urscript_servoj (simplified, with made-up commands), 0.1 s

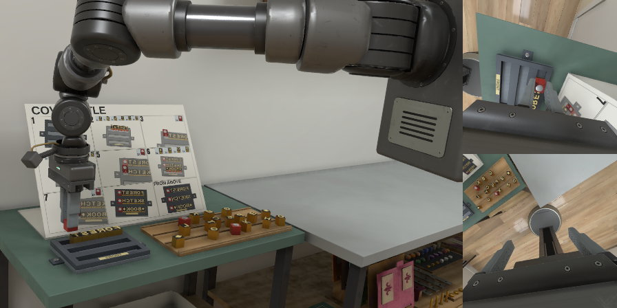R joints 140 3 -88 116 -67 45 -147, 317 8 451, 0 0 -100, 0 -100 0, 110. L joints 88 68 -114 72 -65 7 24, 452 630 68, 0 -1 -100, 95 32 0, 20. Torso joints 801. Camera -509 710 430, 90 -39 -21, -37 -92 10
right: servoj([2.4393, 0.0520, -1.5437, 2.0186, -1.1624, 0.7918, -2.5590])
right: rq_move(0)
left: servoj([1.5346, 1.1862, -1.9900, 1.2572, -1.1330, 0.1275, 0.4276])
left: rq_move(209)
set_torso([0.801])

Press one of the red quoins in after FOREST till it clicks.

right: servoj([2.4390, 0.0532, -1.5437, 2.0197, -1.1624, 0.7919, -2.5590])
left: servoj([1.5054, 1.1743, -1.9972, 1.2184, -1.1031, 0.1325, 0.4011])
left: rq_move(255)
